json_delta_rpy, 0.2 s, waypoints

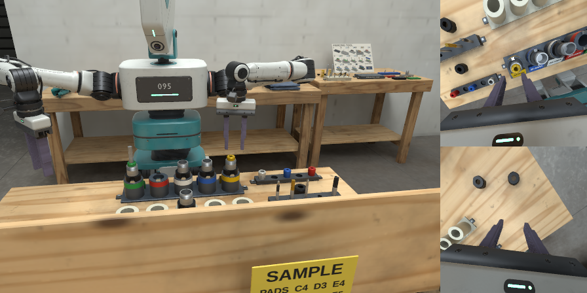R 432 -358 176, 0 0 -100, -75 -66 0, 58. L 312 236 168, 1 -1 -100, -19 -98 1, 44. Base. Camera 1347 31 611, -91 14 -39, 14 99 1

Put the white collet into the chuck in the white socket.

{"right": {"position": {"x": 0.0, "y": -0.1, "z": -0.1}, "rotation": {"roll": -0.1, "pitch": 0.0, "yaw": 0.0}}, "left": {"position": {"x": -10.3, "y": 46.8, "z": -10.0}, "rotation": {"roll": 0.6, "pitch": 0.4, "yaw": 6.5}, "grip": 0.30}}
